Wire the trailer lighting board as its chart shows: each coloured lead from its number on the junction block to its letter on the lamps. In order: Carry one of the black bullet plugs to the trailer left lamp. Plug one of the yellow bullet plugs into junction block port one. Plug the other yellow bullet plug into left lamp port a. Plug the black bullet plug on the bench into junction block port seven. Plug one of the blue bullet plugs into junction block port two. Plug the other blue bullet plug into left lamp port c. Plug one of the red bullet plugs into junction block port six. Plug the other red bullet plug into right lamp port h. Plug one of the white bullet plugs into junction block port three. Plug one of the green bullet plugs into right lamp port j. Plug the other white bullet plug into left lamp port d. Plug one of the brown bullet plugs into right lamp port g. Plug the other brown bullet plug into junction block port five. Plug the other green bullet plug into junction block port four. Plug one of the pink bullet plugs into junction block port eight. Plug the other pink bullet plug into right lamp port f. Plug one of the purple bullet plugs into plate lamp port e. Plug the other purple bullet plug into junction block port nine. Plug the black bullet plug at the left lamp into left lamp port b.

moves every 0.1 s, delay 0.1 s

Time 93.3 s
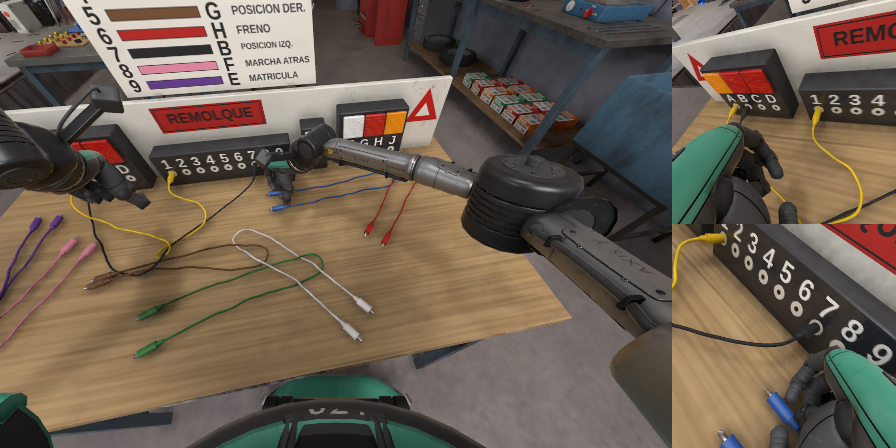C552 R462614361480597484437500578012t518527606i517567607m506543574r490540566l479539560e554553300 L413577327517597520577500436013t517473606i517433608m506456574r490460566l479461559e373533232 E500546

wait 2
R500501500
R500502500
R500502500
hold
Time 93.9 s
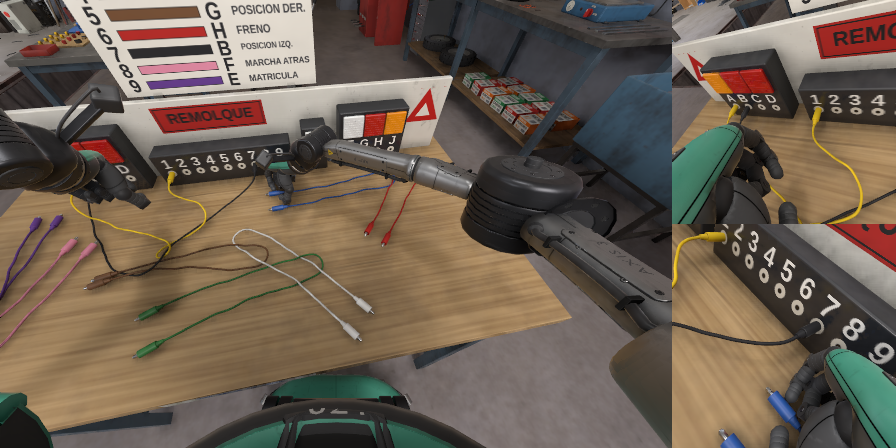C552 R462614361480597484437500578012t518527606i517567607m506543574r490540566l479539560e554553300 L413577327517597520577500436013t517473606i517433608m506456574r490460566l479461559e373533232 E500546

hold
hold
R501500497
R501500495t500502500i500498500
Rt500505500i500495500
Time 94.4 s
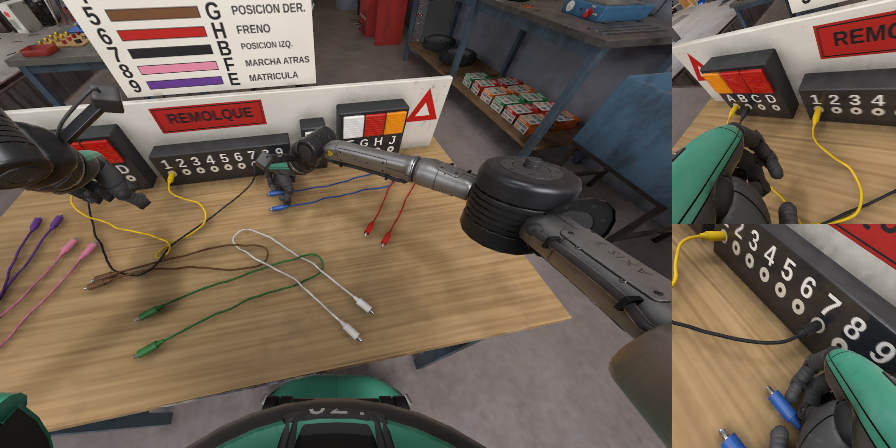C552 R462615361480597484437500578012t518527606i517567607m506543574r490540566l479539560e554553300 L413577327517597520577500436013t517473606i517433608m506456574r490460566l479461559e373533232 E500546

hold
Ri501495500
Ri501495500
Rt500501500i501495500
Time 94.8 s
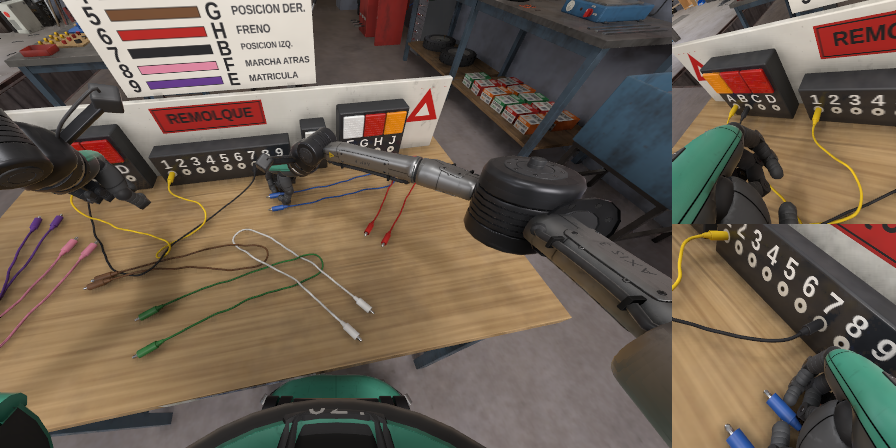C552 R462615360480597484437500578006t518532606i518562608m506543574r490540566l479539560e555553300 L413577327517597520577500436013t517473606i517433608m506456574r490460566l479461559e373533232 E500546

Rt500502500i500495500
Rt500502498i500497498
Rt501511494i502490493m500500498r500500498l500501498
Rt503518489i504484488m500500497r500500497l501500497
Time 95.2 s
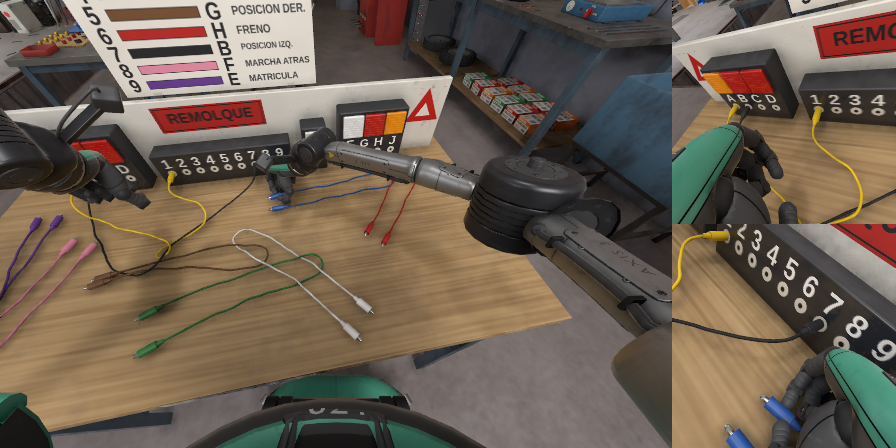C552 R462615360480597484437500578003t517533606i518558608m506543574r490540566l479539560e555553300 L413577327517597520577500436013t517473606i517433608m506456574r490460566l479461559e373533232 E500546

Rt503519489i504483488m500500497l501500497
Rt503519490i504482489m500500497r500500497l501500497
Rm500500497r500500497
Rm500500497l500500498
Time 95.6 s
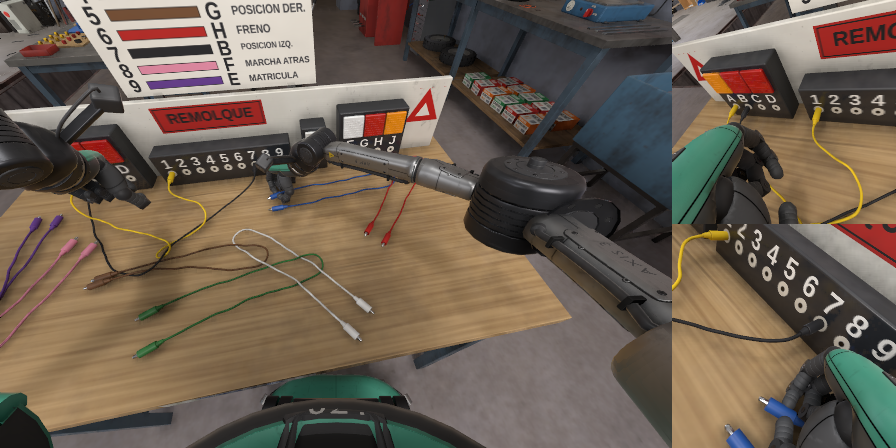C552 R462615360480597484437500578000t517536604i519557606m506543571r490540563l479539556e555553300 L413577327517597520577500436013t517473606i517433608m506456574r490460566l479461559e373533232 E500546

R500499500i504482488m500500497r500500497l500500498
R501497500
R501495500m500500497r500501497l500501498
R501491500
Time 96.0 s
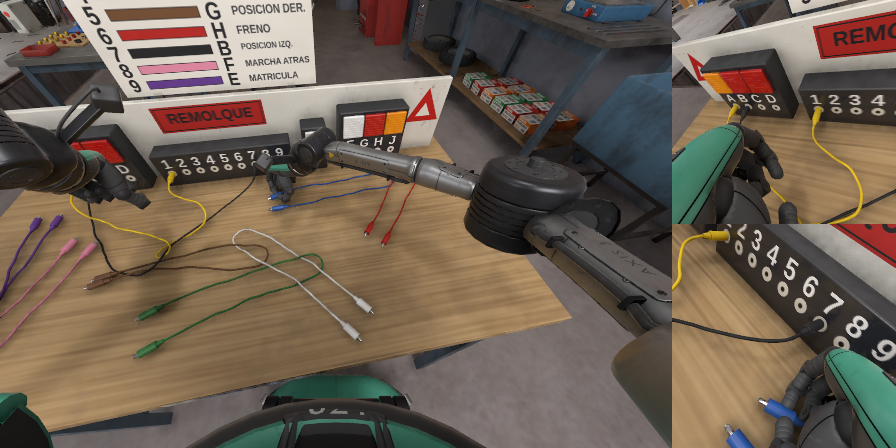C552 R463614360480597484437500578000t517536605i519557607m506543567r490540559l479539554e555553300 L413577327517597520577500436013t517473606i517433608m506456574r490460566l479461559e373533232 E500546

R501488501
R502483502i504481487m500501498r500501498l500501499
R503479502
R503477501
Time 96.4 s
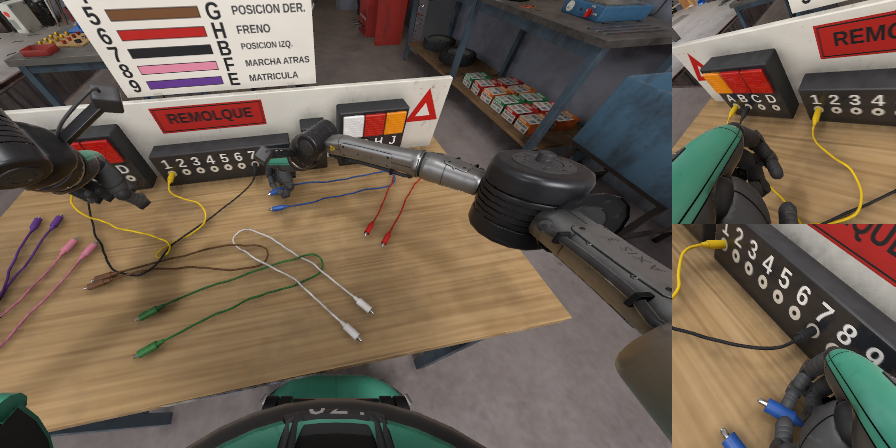C552 R463609361479597484437499578000t517536605i519557607m506544564r490541557l478541552e557550300 L413577327517597520577500436013t517473606i517433608m506456574r490460566l479461559e373533232 E500546

R502479501m500501499r500502499l500501499
R501486501
hold
hold
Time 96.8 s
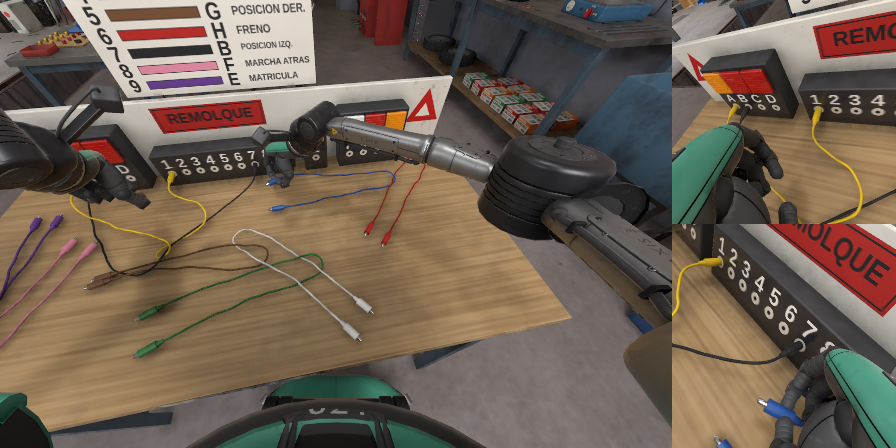C552 R464602361480597484437500578000t517536605i519556607m506545563r490543556l478542551e558547301 L413577327517597520577500436013t517473606i517433608m506456574r490460566l479461559e373533232 E500546

hold
hold
R499507499
R498515498
R498521498
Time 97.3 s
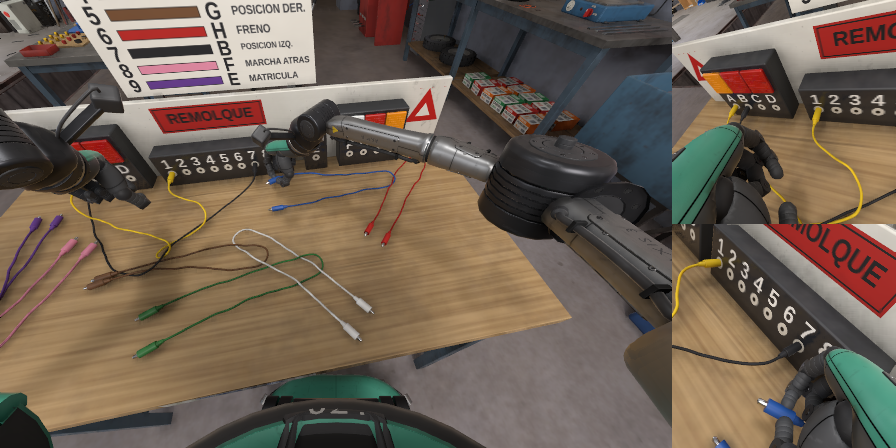C552 R464603361480597484437500578000t517536605i519556607m506545563r490543556l478542551e558548301 L413577327517597520577500436013t517473606i517433608m506456574r490460566l479461559e373533232 E500546

R498522498
R498519498
R498515498
R499510499
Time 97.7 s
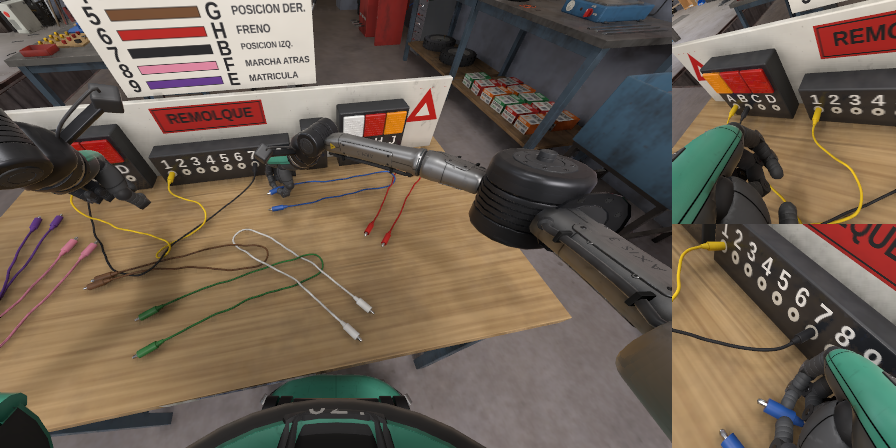C552 R463612360480597484437500578000t517536605i519556607m506545563r490543556l478542551e556552300 L413577327517597520577500436013t517473606i517433608m506456574r490460566l479461559e373533232 E500546

R500506499
R500502500
hold
R500500500
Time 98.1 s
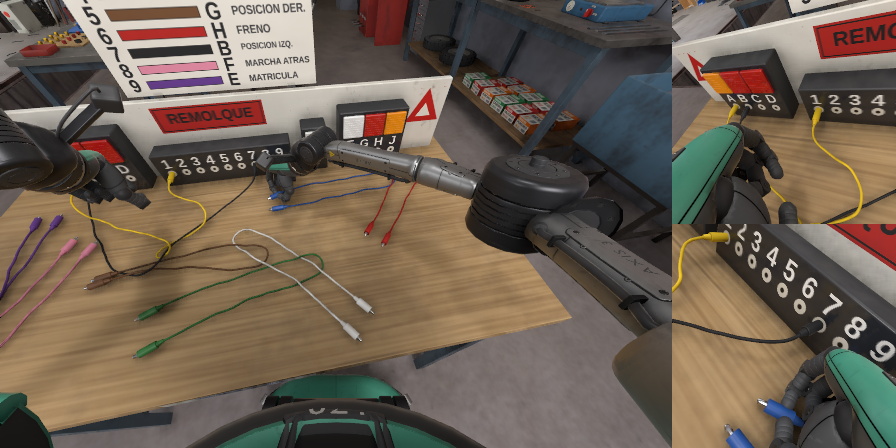C552 R463614360480597484437500578000t517536605i519556607m506545563r490543556l478542551e555553300 L413577327517597520577500436013t517473606i517433608m506456574r490460566l479461559e373533232 E500546

Rt505518490
hold
R501494499500501499500
R502483497500503499500
